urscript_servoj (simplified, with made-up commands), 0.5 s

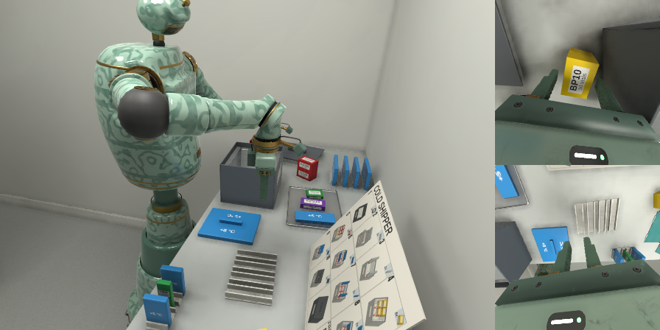R joints 108 67 -112 115 121 -97 75, 399 -332 1092, -1 -1 -100, 2 -100 1, 24. L joints 31 34 -36 106 96 -136 59, 415 233 949, 0 -1 -100, -53 -85 1, 71. Torso joints 440. Base. Camera 402 -1016 1498, -6 90 -44, 100 8 2
right: servoj([1.8853, 1.1677, -1.9486, 2.0091, 2.1202, -1.6976, 1.3153])
right: rq_move(198)
left: servoj([0.5399, 0.5852, -0.6198, 1.8442, 1.6707, -2.3721, 1.0374])
left: rq_move(90)
set_torso([0.440])
set_base([0.000, 0.000, 0.0000])

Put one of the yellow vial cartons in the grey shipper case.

left: servoj([0.5390, 0.5871, -0.6203, 1.8462, 1.6712, -2.3715, 1.0401])
left: rq_move(111)
